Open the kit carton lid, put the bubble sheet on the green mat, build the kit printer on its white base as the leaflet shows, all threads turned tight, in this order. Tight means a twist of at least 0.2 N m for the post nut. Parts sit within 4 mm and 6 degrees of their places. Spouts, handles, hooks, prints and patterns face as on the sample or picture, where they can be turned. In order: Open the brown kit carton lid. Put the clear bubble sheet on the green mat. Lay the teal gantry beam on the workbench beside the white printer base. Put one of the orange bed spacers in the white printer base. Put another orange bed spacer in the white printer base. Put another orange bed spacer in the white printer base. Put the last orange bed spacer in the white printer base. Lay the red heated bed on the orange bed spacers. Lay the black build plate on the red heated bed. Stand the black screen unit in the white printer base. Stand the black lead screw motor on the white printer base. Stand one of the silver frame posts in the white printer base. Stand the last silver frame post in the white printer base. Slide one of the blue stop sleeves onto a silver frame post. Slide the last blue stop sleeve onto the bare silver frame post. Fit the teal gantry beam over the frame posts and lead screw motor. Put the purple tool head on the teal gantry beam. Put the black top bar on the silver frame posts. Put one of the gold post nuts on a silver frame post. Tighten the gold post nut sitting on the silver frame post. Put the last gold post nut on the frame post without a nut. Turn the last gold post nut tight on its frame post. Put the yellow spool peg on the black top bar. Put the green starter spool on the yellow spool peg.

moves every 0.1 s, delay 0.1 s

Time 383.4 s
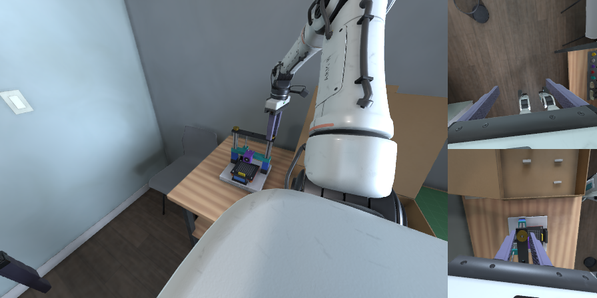C535 R549589396500600500435500424038e545490329 L394607257500600500550500587128e392550182 E440534

R500500500500503500500
hold
R500500500500502500500
R500500500500503500500
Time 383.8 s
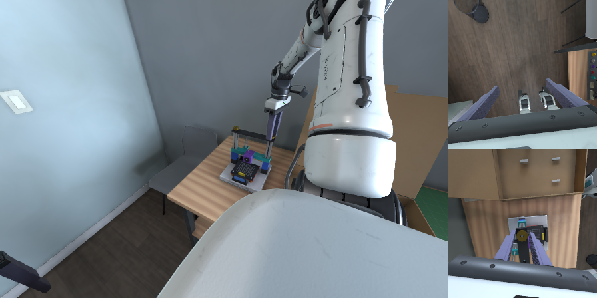C535 R549589396500600500432500427038e544490329 L394607257500600500550500587128e392550182 E440534

R500500500500503500500
R500500500500503500500
hold
R500500500500502500500
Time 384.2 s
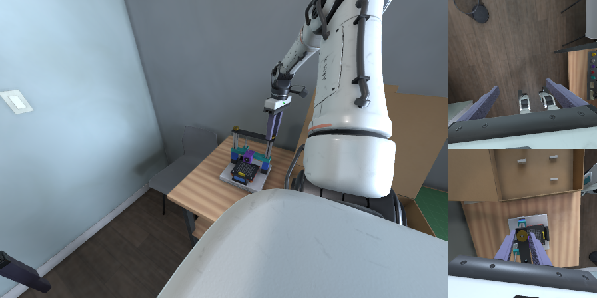C535 R549589396500600500429500430038e544490329 L394607257500600500550500587128e392550182 E440534

R500500500500503500500
R500500500500503500500
hold
hold
